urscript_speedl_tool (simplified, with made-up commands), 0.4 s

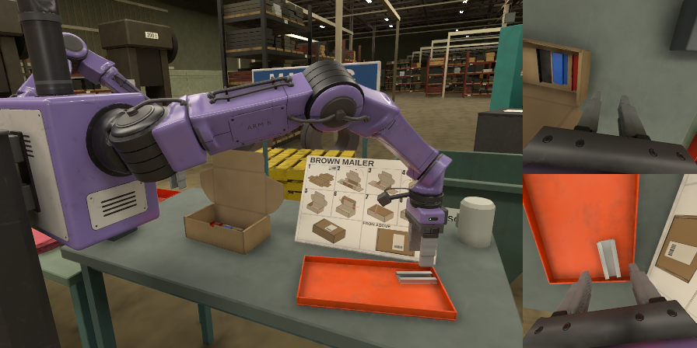R 354 402 698, 0 100 0, 7 0 100, 61. L -298 323 1078, 8 99 -6, -82 10 56, 30. Base. Camera 476, -1 27 96, 100 4 0

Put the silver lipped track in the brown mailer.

right: speedl(in_tool([0.002, -0.001, 0.060, 0.00, 0.00, 0.00]), a=5)
right: rq_move(90)
left: speedl(in_tool([0.000, 0.000, 0.000, 0.00, 0.00, 0.00]), a=5)
left: rq_move(174)
set_base([0.000, 0.000, 0.000])
